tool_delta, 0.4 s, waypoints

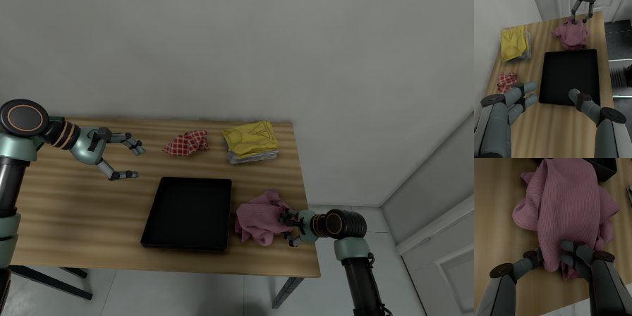R 157 701 314, -42 84 35, 3 -37 93, 21, tips 0 -19 145, 12 19 146, -12 19 146. L -271 457 385, 57 79 22, 0 26 -96, 49, tips 0 34 146, 12 -33 147, -12 -33 147. Base. Head 0 49. Camera 1529, 0 75 66, 100 0 0

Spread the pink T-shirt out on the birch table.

R499499501498500500488t500508497i500494499m500494499 L501500500500500500499t500500500i500500500m500500500 B500499500 E500503
